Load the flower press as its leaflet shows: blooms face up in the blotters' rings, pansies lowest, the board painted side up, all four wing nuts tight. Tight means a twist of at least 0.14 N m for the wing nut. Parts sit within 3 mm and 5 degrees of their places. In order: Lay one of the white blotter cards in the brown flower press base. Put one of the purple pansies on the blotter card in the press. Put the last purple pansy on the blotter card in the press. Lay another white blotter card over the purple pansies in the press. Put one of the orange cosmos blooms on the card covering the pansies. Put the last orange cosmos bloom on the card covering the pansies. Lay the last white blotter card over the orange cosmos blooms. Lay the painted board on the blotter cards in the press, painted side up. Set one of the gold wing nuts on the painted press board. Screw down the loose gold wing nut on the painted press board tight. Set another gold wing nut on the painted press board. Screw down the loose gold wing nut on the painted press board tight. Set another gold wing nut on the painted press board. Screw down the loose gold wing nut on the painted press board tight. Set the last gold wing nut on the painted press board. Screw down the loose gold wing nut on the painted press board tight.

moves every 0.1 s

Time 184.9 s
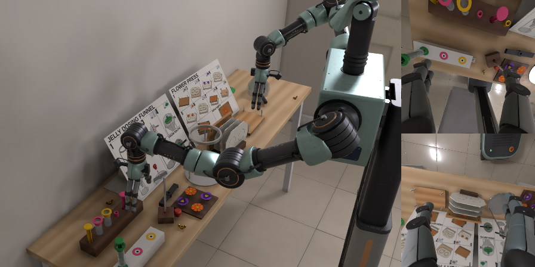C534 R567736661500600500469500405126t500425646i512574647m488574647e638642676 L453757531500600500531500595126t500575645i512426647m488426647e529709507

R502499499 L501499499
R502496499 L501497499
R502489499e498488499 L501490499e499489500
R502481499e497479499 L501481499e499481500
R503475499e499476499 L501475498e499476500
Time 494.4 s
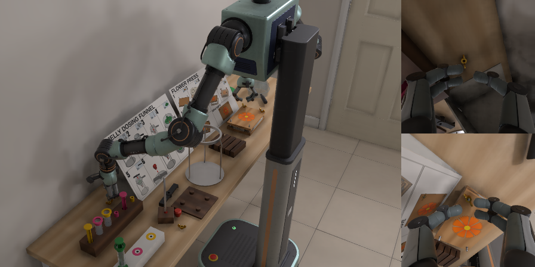C534 R562791750500600500599500513019t500482629i512517630m488518631e630703723 L415797577491598516451482585016t500517630i512484630m488484630e492710554

hold
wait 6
R501500501 L500500501
hold
hold
hold
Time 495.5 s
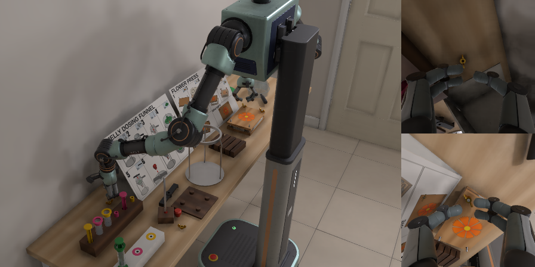C534 R562791751500600500599500513019t500482629i512517630m488518631e630703724 L414798578491598516451481585016t500517630i512484630m488484630e492710555

L500506499
L498513499
L497518499500501501500
L497518499
L499517499
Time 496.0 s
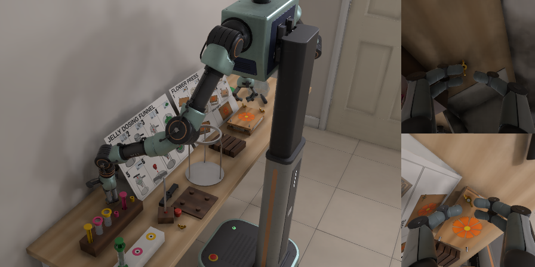C534 R561791751500600500599500513019t500482629i512517630m488518631e630703724 L413805578490598516452481586016t500517630i512484630m488484630e489711560

L499513499
L500510500
L501508500
hold
hold
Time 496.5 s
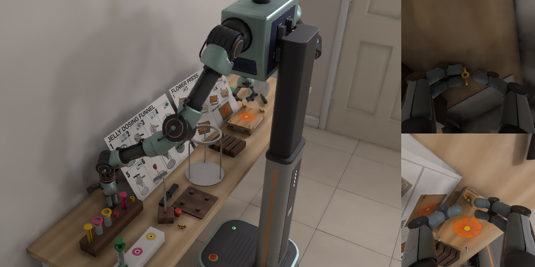C534 R562791751500600500599500513019t500482629i512517630m488518631e630703724 L413810578490598516452481586016t500517630i512484630m488484630e487712564

L501499500
hold
Lt500496500i500504500m500504500
Lt500495500i500505500m500505500
Lt500495500
Lt500496500i500505500m500505500
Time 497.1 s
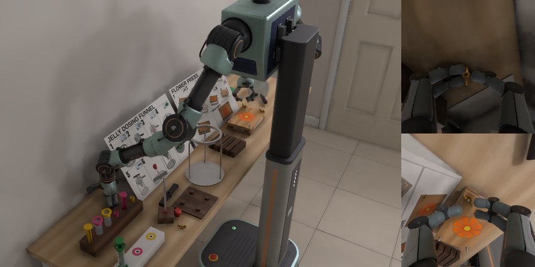C534 R562791751500600500599500513019t500482629i512517630m488518631e630703724 L413810578490598516452481586008t500513630i512488630m488488630e487712564

Lt500497500i500505500m500505500
Lt500497500i500505500m500505500
Lt500500499i500500499m500500499
Lt500498498i500501499m500501499
Lt500497497m500502498
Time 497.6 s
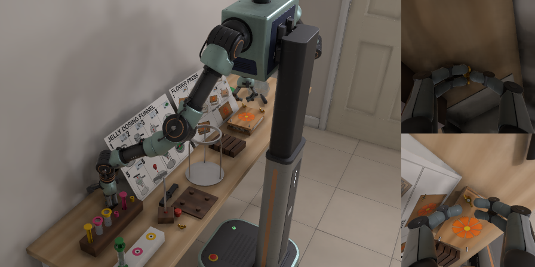C534 R562791751500600500599500513019t500482629i512517630m488518631e630703724 L413810578490598516452481586003t500511630i512491630m488491630e487712564

Li500502499
Lt500497498i500503499m500503499
Lt500496498
Li500504498m500504498
R501498500 L501497499t500495497
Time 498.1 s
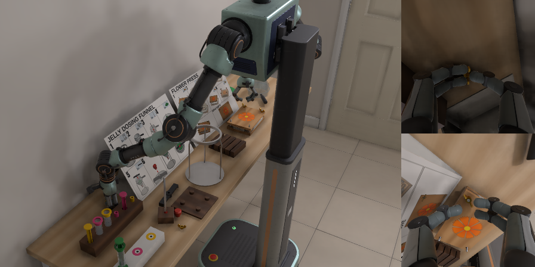C534 R562791751500600500599500513019t500482629i512517630m488518631e630703724 L413810578490598516452481586003t500511629i512491630m488491630e487712564

R499491500500498500500 L500489499
R497485501500496500500 L500478499
R493484502500496501500 L500469498
R491488502499498502500 L499463497
R493492502499499502500 L495455493499504500500
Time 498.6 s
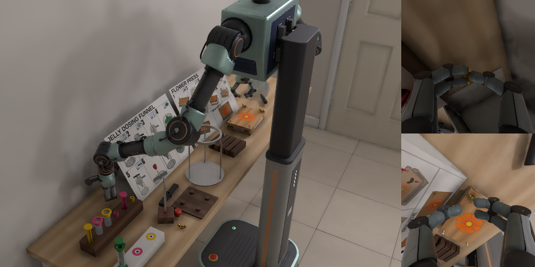C534 R559785752499600500598501518019t500482629i512517630m488518631e631701728 L412798577490598516452481586003t500511629i512491630m488491630e491710556

L493451489496509500500
L495447485493512501500
L500443483490514502500
L506440485488515502500
L511439490487516502500
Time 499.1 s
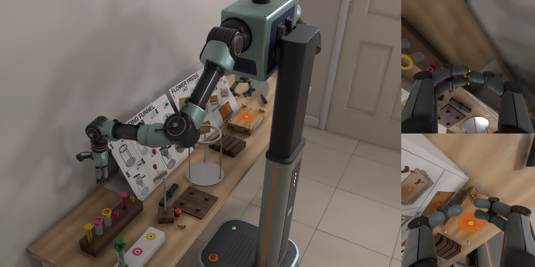C534 R558784752498600499598502518019t500482629i512517630m488518631e630700728 L411770570489599504472493596003t500511629i512491630m488491630e490697539

L517443500486521501500
L521450510485526500500
L522461518486527501500
L520475520490523501500
L513487514494514500500
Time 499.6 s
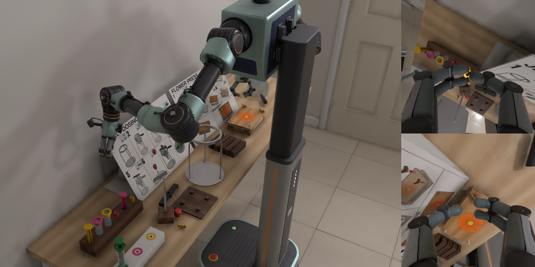C534 R558784752498600499598502518019t500482629i512517630m488518631e630700728 L420748574484598486510516598003t500511629i512491630m488491630e489685530

L505495505498505500500
hold
hold
L501500499
hold
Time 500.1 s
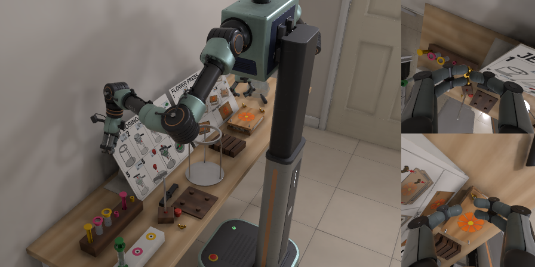C534 R558784752498600499598502518019t500482629i512517630m488518631e630700728 L422746576483597484518519597003t500511629i512491630m488491630e489686531

B498499497
B492495489
B484488478
B475482465
B466477454
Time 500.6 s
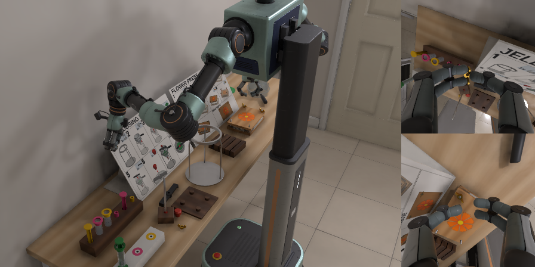C534 R567784752499600500599501514019t500482629i512517630m488518631e643700725 L423747582483597485522519596003t500511629i512491630m488491630e491686536

R505500501 B458473443
B452470436
B448467430
B444465424
B443465423
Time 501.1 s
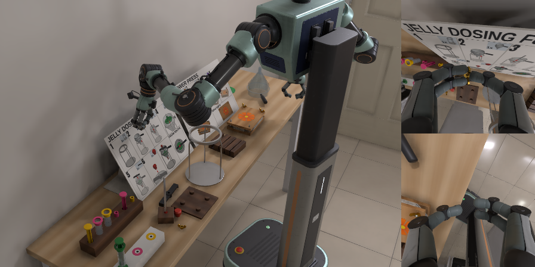C534 R631784748498600500599502488019t500482629i512517630m488518631e694700704 L449746621479597490546519587003t500511629i512491630m488491630e500686557

B441464421
B441464421
B443465424
B449468431
B454471437
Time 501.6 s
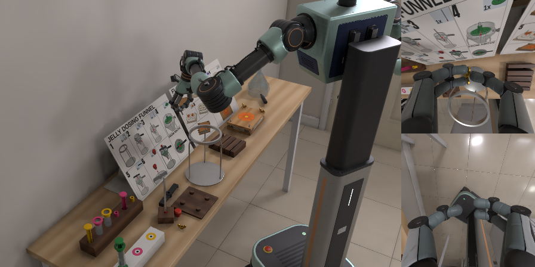C534 R696785725497600500592503461019t500482629i512517630m488518631e743700666 L486745653477597496568519571003t500511629i512491630m488491630e517686578

B460474445
B467479454
B476484466
B485489478
B494495491
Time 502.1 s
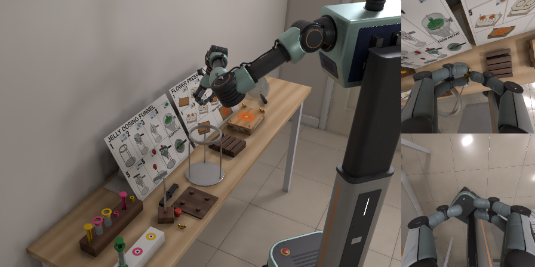C534 R727784705497600501585503448019t500482629i512517630m488518631e765700640 L508745665476597500578519560003t500511629i512491630m488491630e528686587

hold
hold
hold
hold
hold
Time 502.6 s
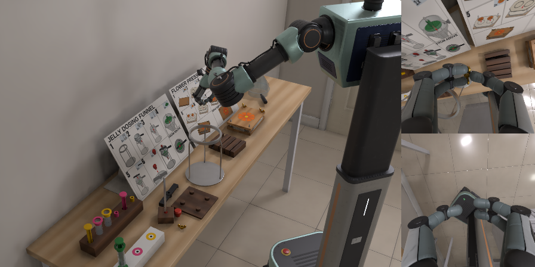C534 R726784706498600501585502447019t500482629i512517630m488518631e765700639 L507746667477597500578519560003t500511629i512491630m488491630e528686587

hold
hold
hold
hold
hold
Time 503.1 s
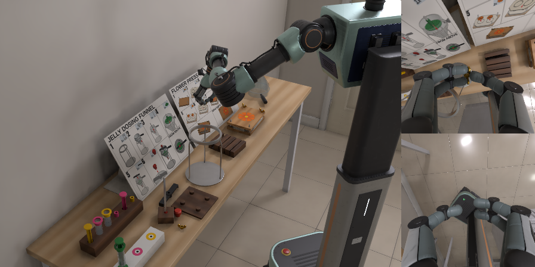C534 R727784705498600501585502447019t500482629i512517630m488518631e765700639 L508746666477597500578519560003t500511629i512491630m488491630e528686587

L513508506503497497500
L526518514505494495500
L536526521507492493500
L539528524508491492500
L541530526508491491500
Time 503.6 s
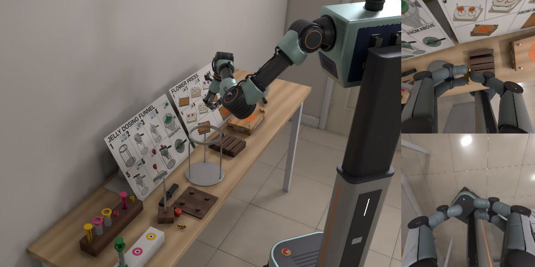C534 R727784705498600501585502447019t500482629i512517630m488518631e765700639 L521756675486599507572505569003t500511629i512491630m488491630e541704592

L541530525507491491500
L543531525506491491500
L542530525505491492500
L542529526505491492500
L541529525505492492500
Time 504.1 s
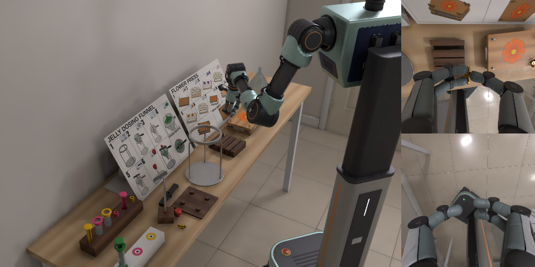C534 R727784705498600501585502447019t500482629i512517630m488518631e765700639 L541771688499599515561489579003t500511629i512491630m488491630e565720603

L542529525505492491500
L542528525504493491500
L538526522504494493500
L531521518503495494500
L518511510
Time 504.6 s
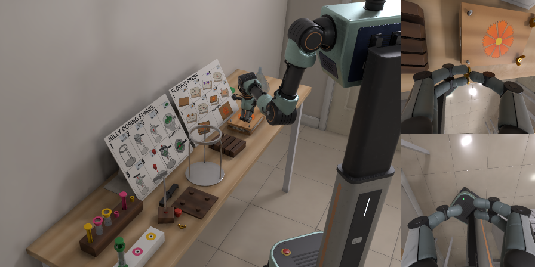C534 R727785705498600501585502447019t500482629i512517630m488518631e765700639 L563786701511597522548475584003t500511629i512491630m488491630e582725613

L506503503501499499500t500495498i500505497m500505498
L500500499
hold
hold
hold
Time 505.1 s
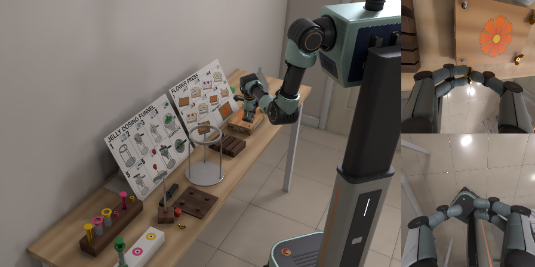C534 R727784705498600501585502447019t500482629i512517630m488518631e765700639 L566788703512596523546473585002t500512631i512492629m488492630e584725614

hold
hold
Lt500494496i500503499m500503499
hold
hold
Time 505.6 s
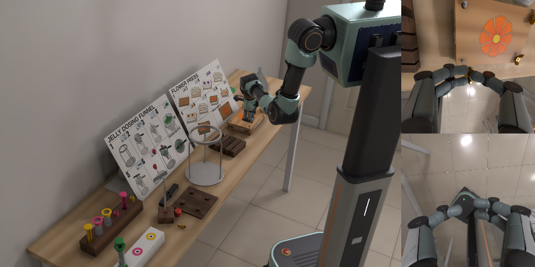C534 R727784705498600501585502447019t500482629i512517630m488518631e765700639 L566788703512596523546473585002t500512631i512492630m488492630e584725614

hold
L499504499
L498509500
L497512501
L496512501
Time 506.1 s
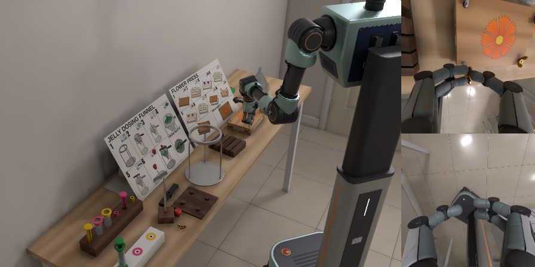C534 R727784705498600501585502447019t500482629i512517630m488518631e765700639 L565791703512596523546474585002t500512631i512492630m488492630e583725615

L497511500
L498508500
L499506499
L500505499
L500505499
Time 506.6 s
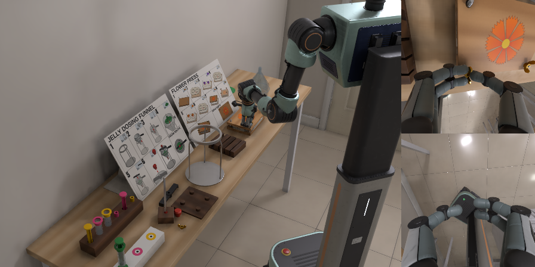C534 R727784705498600501585502447019t500482629i512517630m488518631e765700639 L564796704512596524546473585002t500512631i512492630m488492630e583725616

L500504498
L499503498
hold
Lt500493495i500503499m500504498
hold
Lt500494496i500502499m500503498
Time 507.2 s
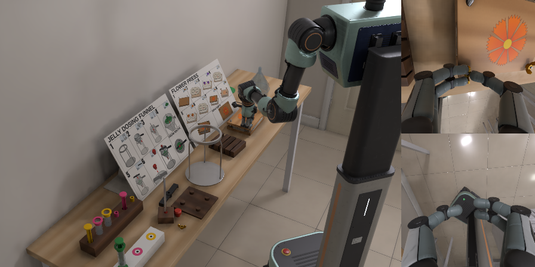C534 R727785705498600501585502447019t500482629i512517630m488518631e765700639 L564797704512596524546473585002t500512631i512492630m488492631e583725616

Lt500498499i500501500m500501500
Lt500501500i500499500m500499500
Lt500502500i500498500m500498500
Lt500504500i500496500m500496500
L500499499t500505500i500495500m500495500
Lt500507499i500492500m500491500
Lt500504499m500493500
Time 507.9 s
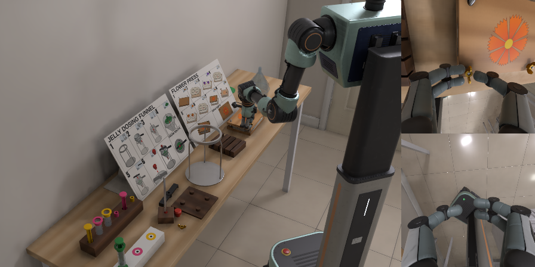C534 R727784705498600501585502447019t500482629i512517630m488518631e765700639 L564797703512596523546474585013t500517631i512487630m488487630e583725616

Li500495500
hold
hold
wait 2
L500499499496500502500
L500499500492500504500
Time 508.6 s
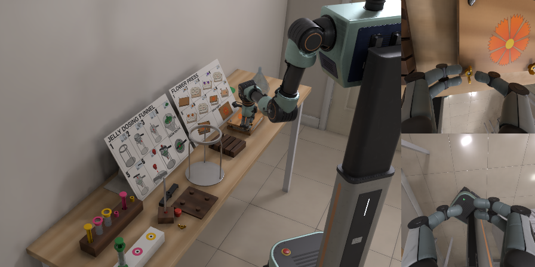C534 R727784705498600501585502447019t500482629i512517630m488518631e765700639 L564797703511597521546476585020t500519630i512482630m488482631e583725617

L500499501489500505500
L500499500488500506500
L500498500489500507500
L500498500490500506500
hold
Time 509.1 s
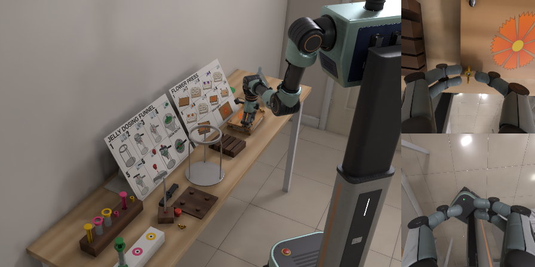C534 R727785705498600501585502447019t500482629i512517630m488518631e765700639 L564797704500600501547499588020t500519630i512482630m488482631e588723628

L500499499498500501500
hold
hold
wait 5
L499500499
hold
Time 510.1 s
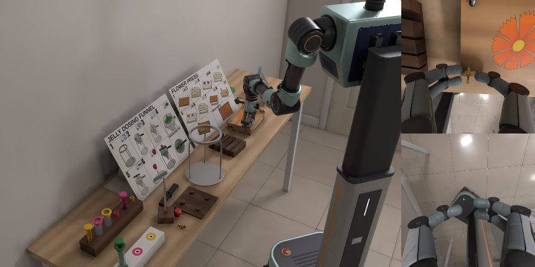C534 R727784705498600501585502447019t500482629i512517630m488518631e765700639 L564797704500600500547500588020t500519630i512482630m488482631e588723629

hold
hold
L499501499500477500500t500498499m500501500
L499503500500457500500t500495498i500502499m500503499
L499502500500466500500t500494500i500504500m500505500
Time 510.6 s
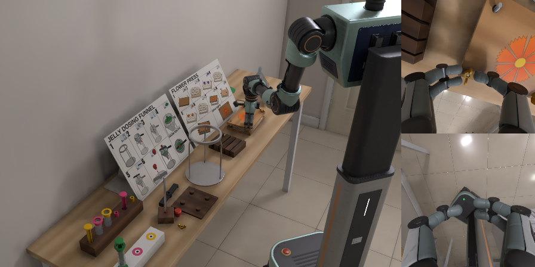C534 R727784705498600501585502447019t500482629i512517630m488518631e765700639 L564798704500600500512500599016t500516629i512483630m488484630e588723630

Lm500505500
L500499499i500504501m500504501
Lt500497500i500504500m500499500
Lt500502500i500505500m500499500
Li500505500
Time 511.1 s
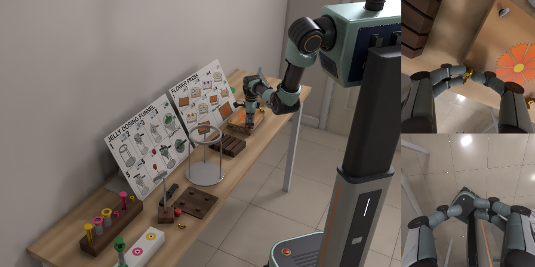C534 R727784705498600501585502447019t500482629i512517630m488518631e765700639 L564798704500600500508500600009t500514630i512489630m488485631e588723630

Li500505501
Li500505500
Lt500499500i500500499m500501500
Lt500495498i500502498m500504498
Lt500491496i500504497m500507497
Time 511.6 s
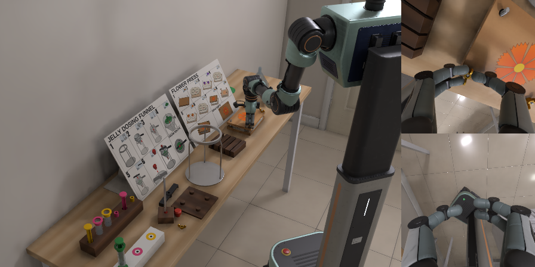C534 R727784705498600501585502447019t500482629i512517630m488518631e765700639 L564798704500600500508500600006t500513629i512494630m488486631e588723630

Lt500490495i500506497m500509496
Lt500495497i500503498m500505497
L500499499500503500500t500495498i500504499m500506498
L500499498500522500500t500495497m500506497
L500500498500543500500t500494497i500505498m500507497
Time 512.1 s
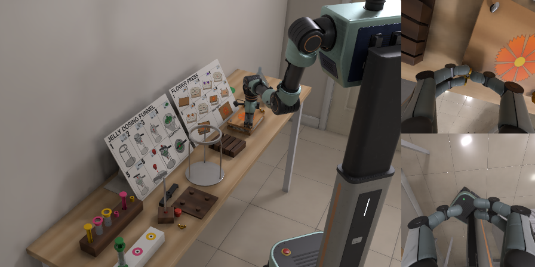C534 R727784705498600501585502447019t500482629i512517630m488518631e765700639 L564798704500600500529500596003t500512629i512494630m488489630e588723630

L501500498500553500500t500493496i500506497
L501500498500556500500t500492495i500507496m500506497
L500500497500557500500t500491495
L500500497500555500500
L500500497500555500500
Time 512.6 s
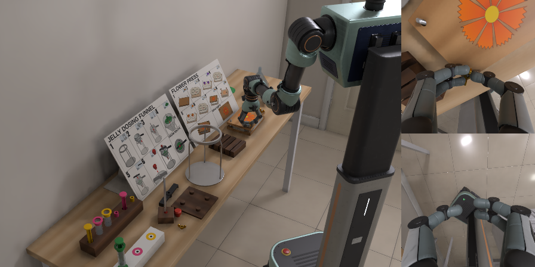C534 R727785705498600501585502447019t500482629i512517630m488518631e765700639 L564798704500600500596500526002t500512629i512495630m488489630e588723630

L499500496499556500500
L499500496499556500500
L498500497500557500500
L498500497500556500500
L497500497500555500500
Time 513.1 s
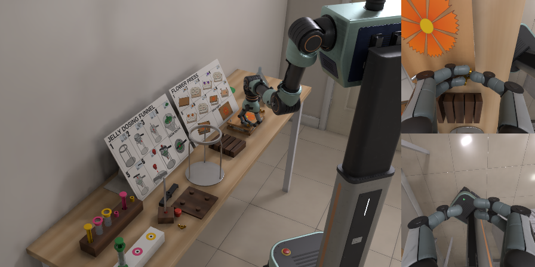C534 R727785705498600501585502447019t500482629i512517630m488518631e765700639 L565798704500600500580500440002t500512629i512494630m488489630e588723629

L497500498500556500500i500508495
L497500498500556500500
L497500498500556500500
L497500499500557500500
L496500499501556500500
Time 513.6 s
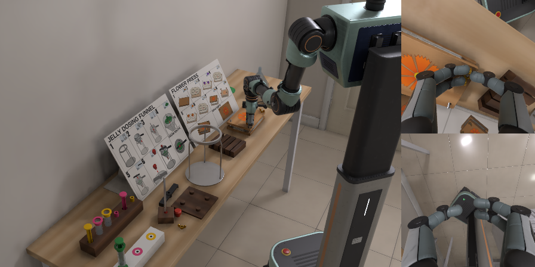C534 R727785705498600501585502447019t500482629i512517630m488518631e765700639 L565798703500600499480499402002t500512629i512495630m488489630e588723629

L496500500501557500500
L497500501501555500500
L497500501500555500500
L498500501500557500500
L498500502501557500500
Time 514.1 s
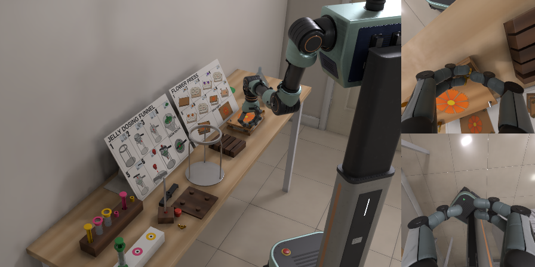C534 R727784705498600501585502447019t500482629i512517630m488518631e765700639 L564798703500600499406500466002t500512629i512495630m488489630e588723629

L499500502501555500500
L499500502501556500500
L499500502500557500500
L500500502500556500500
L501500502500557500500i500509494m500506498
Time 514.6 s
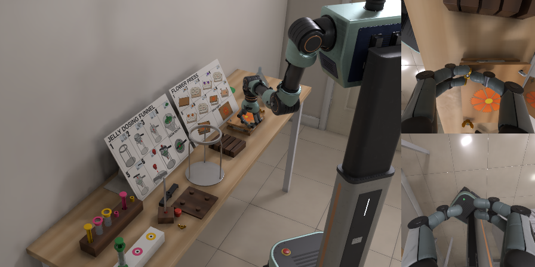C534 R727784705498600501585502447019t500482629i512517630m488518631e765700639 L563798703499600500416500554002t500511629i512494630m488489630e588723629

L501500502501553499500t500493496i500507495m500504498
L501500501500533499500t500498499i500502499m500502500
L501500501500512500500t500501500i500499500m500499500
Lt500502500i500498500m500498500
Lt500504500i500497500m500496499
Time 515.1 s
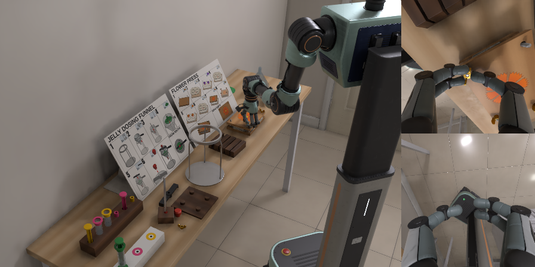C534 R727784705498600501585502447019t500482629i512517630m488518631e765700639 L564798703500600500453500588005t500512629i512493630m488487631e587723630

Lt500504500i500496500m500496499
Lm500497500
Lt500501500i500497500m500499500
Li500498500m500501500
hold
Li500496500
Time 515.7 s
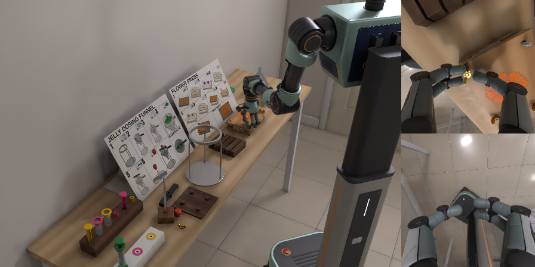C534 R727784705498600501585502447019t500482629i512517630m488518631e765700639 L564799704500600500452500588012t500516629i512489630m488485630e588723630

hold
Li500497501
L500499499500496500500t500504501i500495501m500496501
L499499498500477500500t500511501i500488501m500489501
L499499498501456500500
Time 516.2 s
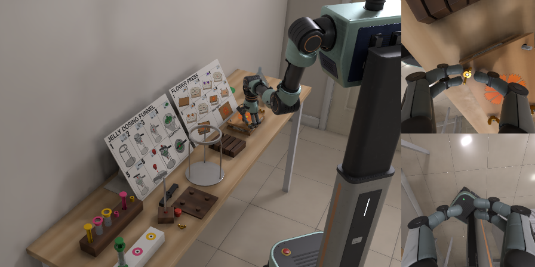C534 R727784705498600501585502447019t500482629i512517630m488518631e765700639 L564799704500600500441500581021t500520630i512481631m488481631e588723630

L499500498501445500500
L499500499500443500500
L499499499500441500500
L499499499500442500500
L500499498500442500500
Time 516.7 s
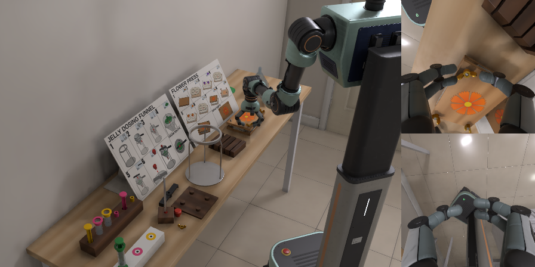C534 R727784705498600501585502447019t500482629i512517630m488518631e765700639 L564799703500600500400500491036t500527630i512474631m488474631e588723629

L500499498500442500500
L500499498500442500500
L500500499500441500500
L500500499500442500500
L500499499501442500500
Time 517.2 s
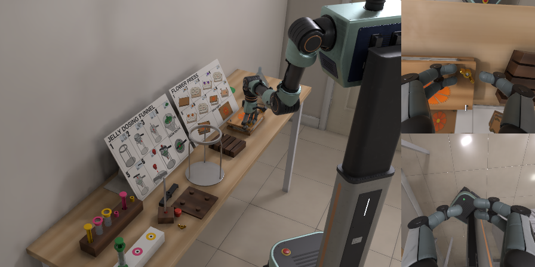C534 R727784705498600501585502447019t500482629i512517630m488518631e765700639 L564799703500600499458499409036t500527630i512474631m488474631e588723629

L500499499501441500500
L500499499500443500500
L500499499500442500500
L501499499500443500500
L500500499500442500500
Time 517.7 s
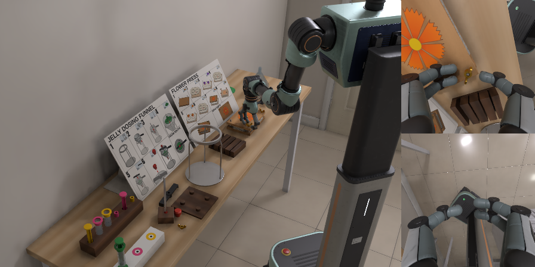C534 R727784705498600501585502447019t500482629i512517630m488518631e765700639 L564799703500600500559500419036t500527630i512474631m488474631e588723629

L500500499500442500500
L500499500500442500500
L500499500500442500500
L500499499500443500500
L499499499500443500500t500493500i500505500m500505500
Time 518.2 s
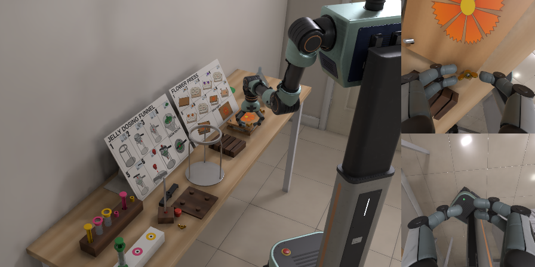C534 R727784705498600501585502447019t500482629i512517630m488518631e765700639 L564799703500600499599500511036t500527630i512474631m488474631e588723630

L499499499500442501500
L499499500500443501500i500505500m500506500
L499499499500441500500t500502499m500502499
L499499499501441500500t500500498i500502499m500502499
L499500499500443500500t500495497i500505498m500505498
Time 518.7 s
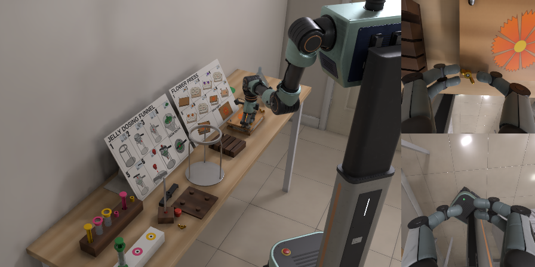C534 R727785705498600501585502447019t500482629i512517630m488518631e765700639 L564798704500600500539500592026t500523629i512479631m488480630e587723629

L500500499500446500500t500493497i500505497m500505498
L500499499500465500500t500499501i500503500m500502500
L500499499t500498502i500503501m500503501
L500499499500498500500i500503502m500503502
Lt500497501i500504501m500504501
